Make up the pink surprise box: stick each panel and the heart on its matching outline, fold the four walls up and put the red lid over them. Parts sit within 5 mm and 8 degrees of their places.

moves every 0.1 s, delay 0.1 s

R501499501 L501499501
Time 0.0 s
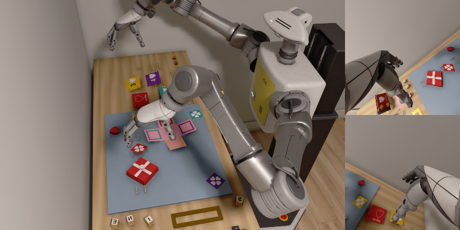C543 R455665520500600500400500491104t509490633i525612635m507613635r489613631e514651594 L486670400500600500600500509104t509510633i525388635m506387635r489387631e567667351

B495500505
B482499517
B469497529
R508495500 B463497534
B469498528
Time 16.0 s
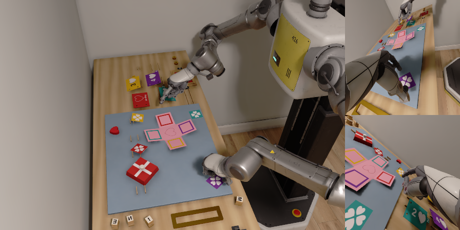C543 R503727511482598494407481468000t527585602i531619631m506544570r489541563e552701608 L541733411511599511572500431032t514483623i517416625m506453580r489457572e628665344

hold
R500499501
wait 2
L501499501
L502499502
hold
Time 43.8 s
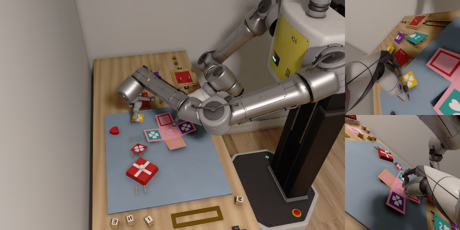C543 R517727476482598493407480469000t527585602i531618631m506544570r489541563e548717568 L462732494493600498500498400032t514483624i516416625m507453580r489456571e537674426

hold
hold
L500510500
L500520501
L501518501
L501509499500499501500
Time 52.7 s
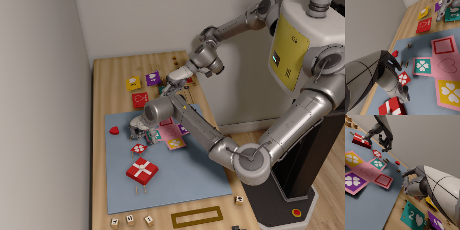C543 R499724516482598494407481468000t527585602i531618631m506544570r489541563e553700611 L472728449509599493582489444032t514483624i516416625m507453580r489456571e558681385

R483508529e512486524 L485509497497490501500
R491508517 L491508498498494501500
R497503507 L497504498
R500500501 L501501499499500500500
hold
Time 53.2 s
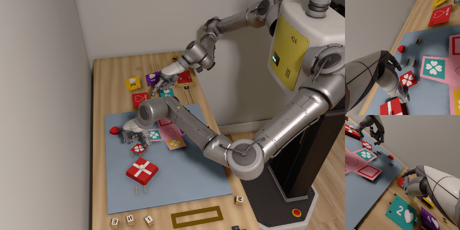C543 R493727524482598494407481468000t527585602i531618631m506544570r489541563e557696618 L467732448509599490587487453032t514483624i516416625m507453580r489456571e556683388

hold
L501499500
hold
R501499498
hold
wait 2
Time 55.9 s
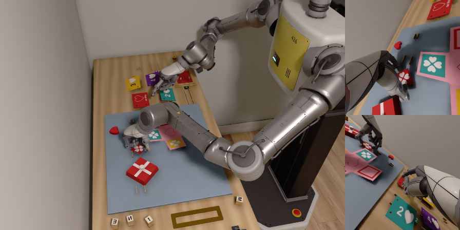C543 R493727524482598494407481468000t527585602i531618631m506544570r489541563e557696617 L467739449509599490588488453025t515479622i517422623m507453575r489456567e557686390

R506495496 L501491499i500502500
R511492493 L502488501501500501500
R516492490 L507483508503504502500t500498500
R519493488 L513481516504509502500
R521494486 L517483524506513503500
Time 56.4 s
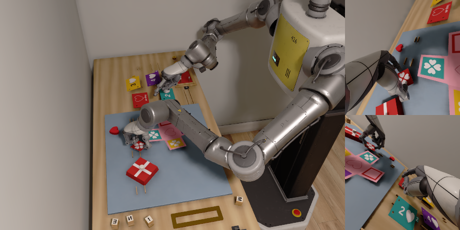C543 R498725521482598494407481468000t527585602i531618631m506544570r489541563e556699615 L469733451506599492586490450025t515479622i517422623m507453574r489455567e558685388

R520496486 L519487528507516503500
R520498486 L521491529507517503500
R520498486 L521494529508517502500
R521499486 L520496529509516501500
R520500486 L520497529509516501500
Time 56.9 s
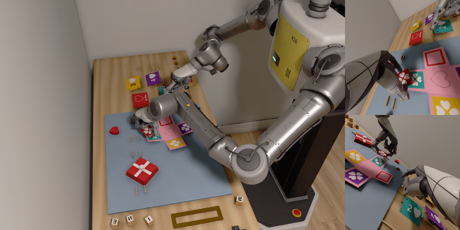C543 R508723514482598494407481469000t527585602i531618631m506544570r489541563e556704609 L478728465501600502570501428025t515479622i517422623m507453574r489455567e559686386

R520501487e497509485 L520499530509517501500
R520501487e498509485 L520500530509517501500e497501506
R520503486e500511484 L520502530508516500500
R519505487 L519503528508516499500
R515507491 L515507524507513499500
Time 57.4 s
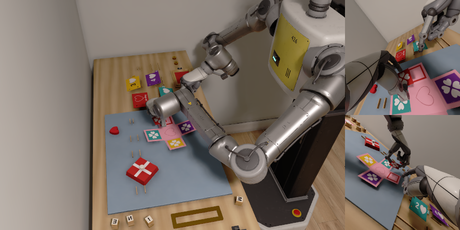C543 R518724507482598494407481469000t527585602i531618631m506544570r489541563e556710601 L488728482502598517545515412025t515479622i517422623m507453574r489455567e559687389

R509508494 L510509517505509499500
R505505497 L507506509503505499500
L503501502
L501499500
hold
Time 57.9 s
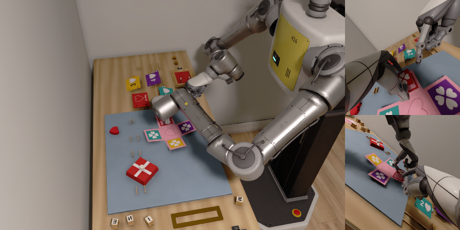C543 R523727504482598494407481468000t527585602i531618631m506544570r489541563e558714598 L493731490506597524532521408025t515479622i517422623m507453574r489455567e558690392

hold
hold
R500500500
R500500501
hold
R501499500
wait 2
R492507496 L501510500500498500500
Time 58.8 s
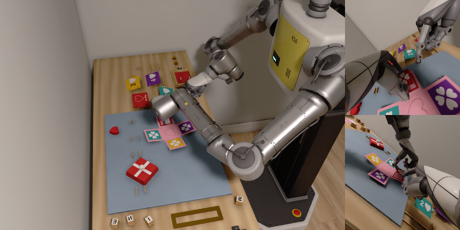C543 R522727504482598494407481468000t527585602i531618631m506544570r489541563e558713598 L493731490506597524532521408025t515479622i517422623m507453574r489455567e558690392

R483514493 L500520501499495499500
R480519493 L500520502495496497500
R481520494 L500514503490499497500
R485520495e499499499 L500508503487500496500
R489518496e499499499 L501504503487500496500
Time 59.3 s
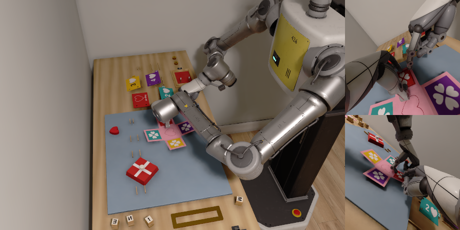C543 R514735501482598494407481468000t527585602i531618631m506544570r489541563e557714597 L492739490509598517537513408025t515479622i517422623m507453574r489455567e557691396

R494514498 L501502501492500498500
R498510499 L501500500497500500500
R500507498
R500506499 Lt500498500i500503500
R501504500 Lt500499500i500501500m500500502r500501501
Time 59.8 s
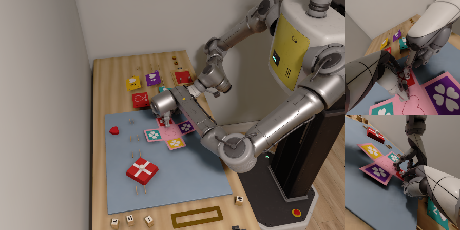C543 R511742500482598494407481469000t527585602i531619631m506544570r489541563e558714597 L492740490512599505537500407025t515479622i517422624m507453574r489455567e553688399

R501503500 L501500500t500502501i500497501m500500504r500501503
Lt499504501i499494501m500500505r500501504
Li499493501m500500504
Lt499505501i499493501r500500502
Lt499505501i500495501
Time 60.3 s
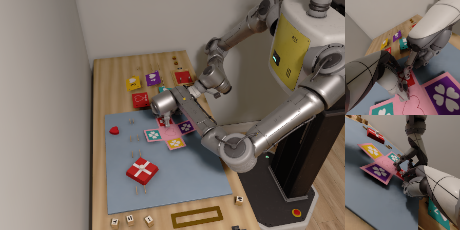C543 R511743500481598493407479469000t527585602i531620631m506544570r489541563e559714597 L492740491512599505537500407028t515480623i516419624m507453579r489457570e553688399

Ri501498501 Li500496501
R500502500502500498500 Lt499504501
R499499499503500493500 L501500499t499504502
R499496499504500489500i500497501 L501499499
R500497499504500491500 Li500500501
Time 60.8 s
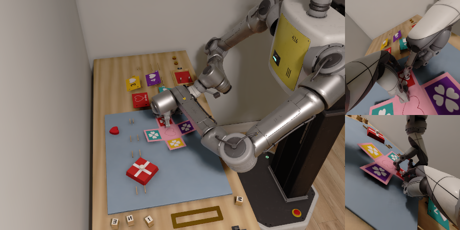C543 R511742500484598494407483468000t527585602i531620631m506544570r489541563e558714597 L492740491512599505537500407033t514483623i516414625m507453580r489456571e553688399

Li500502500
hold
Lt500502500
R500502500501500498500 L500499499
Ri500497501 L501495499
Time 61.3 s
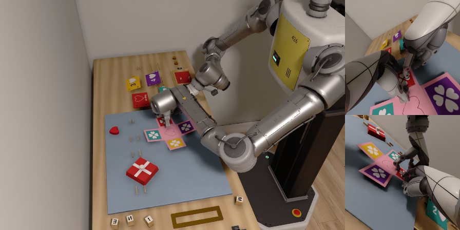C543 R511741500490599497406489468000t527585602i531619631m506544570r489541563e555713595 L492740491512599505537500407033t514484624i516415625m507453580r489456571e553688399

R501501500 L501491499
R504496501501500500500 L501487500t500499500
R508488502500500502500 L500483500t500498500
R517479505499500505500e503499506 L501476500
R523473507498500507500i500501500e505499508 L502471500
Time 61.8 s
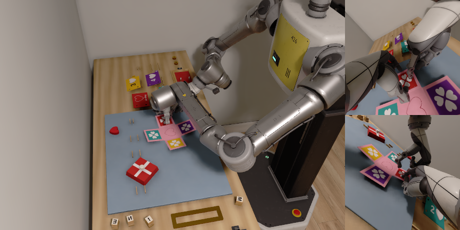C543 R512738501488599496406487468000t527585602i531617632m506544570r489541563e555713596 L492733490512599505537500407033t514484624i516415625m507453580r489456571e552686398

R517470505499500505500e498497502 L502479500
R507469502i500502499e489495496
R501480499 L500499499
R500492499 L500500499
hold
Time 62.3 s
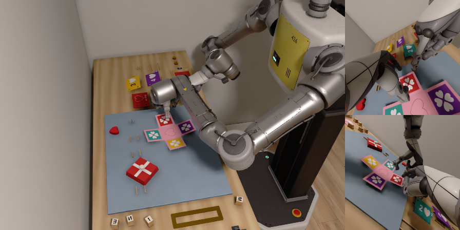C543 R517725503482598494407481469000t527585602i531619631m506544570r489541563e554711596 L492727490512599505537500407033t514483624i516415625m507453580r489456571e550682397

hold
hold
hold
R501500499
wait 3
R501499499t499498503i499500501
Rt496486516i495498502m500500501r500500501
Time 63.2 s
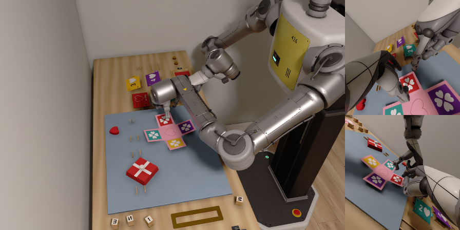C543 R518725503482598495407481469000t527585602i531619631m506544570r489541563e554711596 L492727490512599505537500407033t514483624i516415625m507453580r489456571e550682397

Rt489451533i490496503m501501504r500501503
Rt485422530i489494503m501503507r500501505
Rt487429517i492494502r500502506
Rt492449500i495496501m500502506
Rt496475495m500501504r500502503
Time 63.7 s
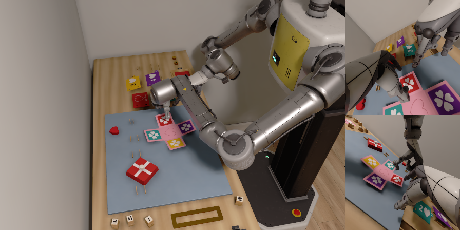C543 R518725502482598495407481469056t511508637i519613634m507546577r489542569e553712595 L492727490512599505537500407033t514483624i516415625m507453580r489456571e550682397

Rt498488497r500501502
hold
R497498502498500499500 L493497497500497500500
R489495505496499497500 L480495492500491500500
R481493509494499495500 L467494489501486500500
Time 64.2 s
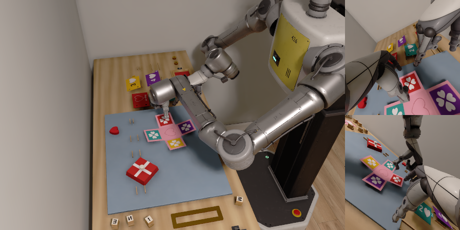C543 R516724503483598493407482469074t509490633i517612634m507547580r489543571e554711596 L490726489512599506540500408033t514483624i516415625m507453580r489456571e550682397

R477494511493499493500 L459496486501483500500
R475495512492499492500 L455499485500482500500
R474496512492499492500 L454501484500481500500
R475497512492499493500e499482520 L455502484501480501500
R475498512492500493500 L454503483501480501500
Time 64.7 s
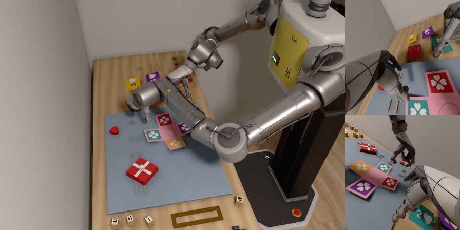C543 R504722508498598480406491468074t509490633i517612634m507547580r489543571e553703607 L467726482511599511567500426033t514483624i516415625m507453580r489456571e547680402

R475499512492500493500 L454505483500481501500
R474501512492499493500 L454507483500481501500
R478504510493499494500 L460509486500482502500
R484507507494500496500 L470511489500486502500
R491507504497500498500 L482509493500491502500
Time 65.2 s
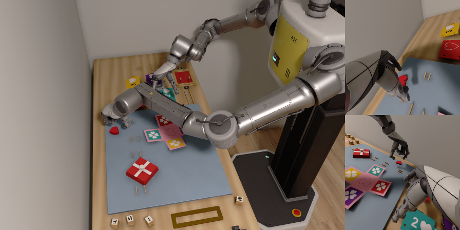C543 R490724514511593466405500468074t509490633i517612634m507547580r489543571e553695615 L441731474507599515589501454033t514483624i516415625m507453580r489456571e541678417

R498503501499500499500 L493504497
hold
L502499499
hold
hold
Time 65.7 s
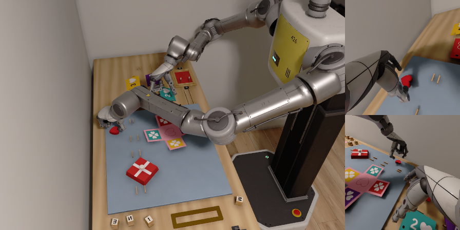C543 R489725514512593465405500468074t509490633i517612634m507547580r489543571e554695615 L439732473505599515590502457033t514483624i516415625m507453580r489456571e540678418

hold
hold
L503498499
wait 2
L501499499
L501501499
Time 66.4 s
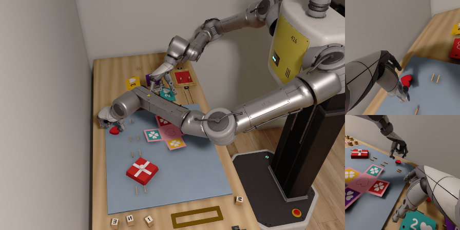C543 R489725514512593465405500468074t509490633i517612634m507547580r489543571e554695615 L439732473505599515590502457033t514483624i516415625m507453580r489456571e541678418

L501510499
L502518499499499500500
L502518500
L501512500
L501507499500500500500
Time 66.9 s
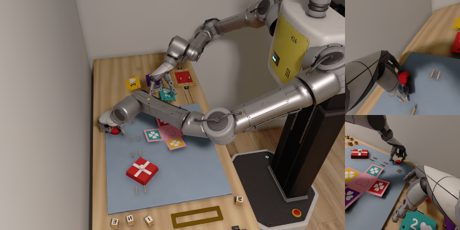C543 R489725514512593465405500468074t509490633i517612634m507547580r489543571e554695615 L439740473505599515591502458033t514483624i516415625m507453580r489456571e541681421

L502505499
Lt500499500
Lt500499499i500502498
Lt501496499i501505498
Lt501492500i501509499
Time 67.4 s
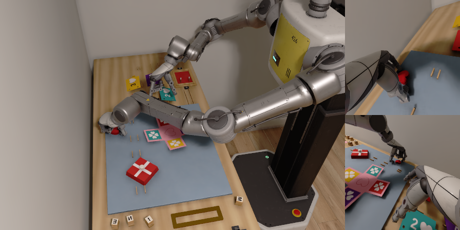C543 R489725514512593465405500468074t509490633i517612634m507547580r489543571e554695615 L439740473505599514591501458032t514483622i516417624m507453580r489456571e541681422

Lt502488500i501510500
Li500505500
Lt500501500i500501500
Lt499500500i501503499m500500498r500500498
Lt500499500i501504499m500500496r500500497
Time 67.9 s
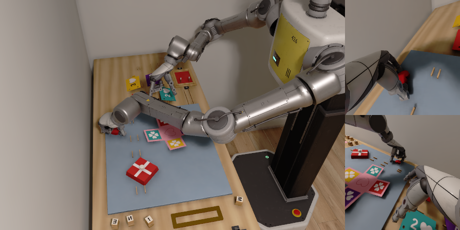C543 R489725514512593465405500468074t509490633i517612634m507547580r489543571e554695615 L439741473505599514591501458023t515479621i517425623m507453580r489456571e541681422

Lt500496500i501505499r500500497
Lm500500497r500500497
Lt500495500m500500497r500500497
Lm500500497r500500497
Lm500500497r500500497
Lm500500497r500499498
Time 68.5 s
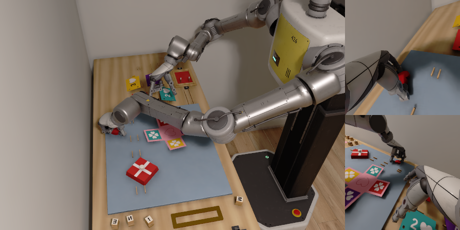C543 R489725514512593465405500468074t509490633i517612634m507547580r489543571e554695615 L439741473505599514591501458022t515479621i518427623m507453574r489456566e541681422

L502500500
L502499500
L502498500m500499499r500499499e498496501
L502497500
L502493500
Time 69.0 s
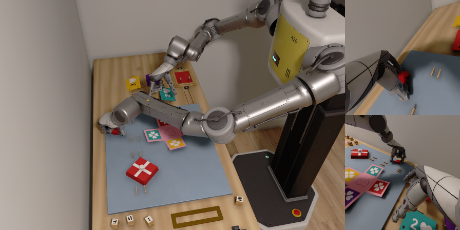C543 R489725514512593465405500468074t509490633i517612634m507547580r489543571e554695615 L439740473505599514591501458022t515478622i518427623m507453571r489455564e541680422

L503487499t501497500i500502499m500500501r500500501
L511480499m500500502
L522477498
L534479498m500500502r500500501
L543483499501501499500
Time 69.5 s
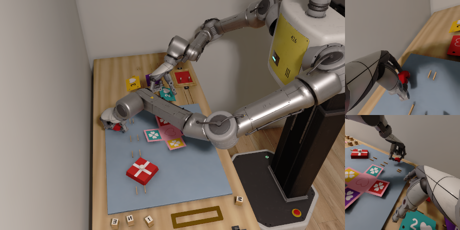C543 R489725514512593465405500468074t509490633i517612634m507547580r489543571e554695615 L443733473505599514591502458022t515478622i518426623m507452572r489455564e543680414

L547488499
L549492499500501499500i500504500
L549496499t501496499m500500499e521511472
L549498499500502499500i501505499m500500498r500500499
L549500499t501495499
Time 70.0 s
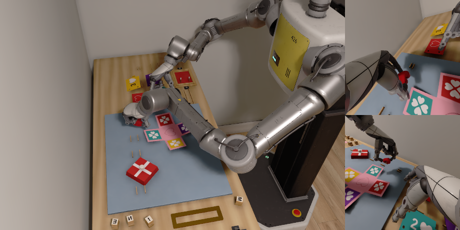C543 R489725514512593465405500468074t509490633i517612634m507547580r489543571e554695615 L467727473504599514590502457022t515478622i517427624m507452573r489455565e554687396

L550502499t501495500i501505498r500500498
L549506499m500500499
L546510499500501499500
L536514500
L524516500500501499500
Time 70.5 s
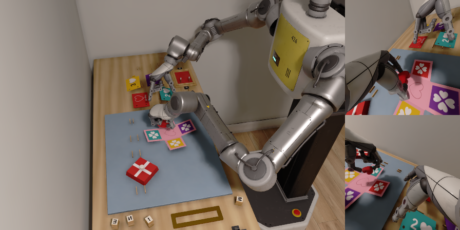C543 R489725514512593465405500468074t509490633i517612634m507547580r489543571e554695615 L494730472505599514589502455022t515478622i518427624m507452571r489455563e570697384

L512510500t501496499i500504499
L504503500i500503499m500500501r500500501
Lr500500502
Lm500500502
L501500499t501497500
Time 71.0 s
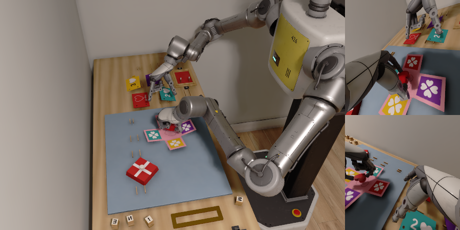C543 R489725514512593465405500468074t509490633i517612634m507547580r489543571e554695615 L499734472506599514589501455022t515477622i517426624m507452572r489455564e572699384

L501507498501498500500
L501513498501497500500
L501513499
L502509499500499500500
L502508499
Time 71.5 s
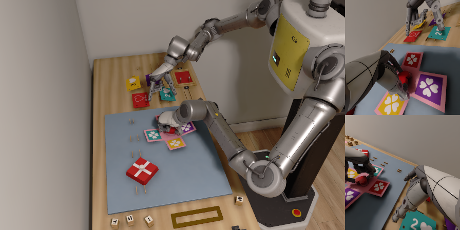C543 R489725514512593465405500468074t509490633i517612634m507547580r489543571e554695615 L499739472505599515590502457022t515478622i517426624m507452573r489455565e575702385

L501506499
hold
hold
hold
L501501500t501496500i501504499
L501499500i501505499
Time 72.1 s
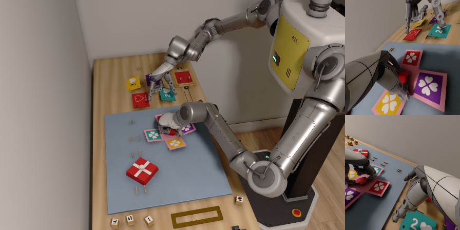C543 R489725514512593465405500468074t509490633i517612634m507547580r489543571e554695615 L499740472505599515591501458022t515478622i517427623m507452573r489455565e575702385

L501496500t501495500m500500499r500500499
L501494499m500500498
Lt501496500i500503499m500500499
hold
L501499500m500500501r500500501
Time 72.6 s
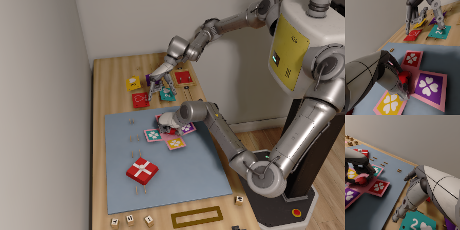C543 R489725514512593465405500468074t509490633i517612634m507547580r489543571e554695615 L499739472505599515591501458022t515478622i518427624m507452571r489455564e575702385

Lm500500502
hold
hold
L499499500500504501500
L498500501500507501500
L499502501500506500500
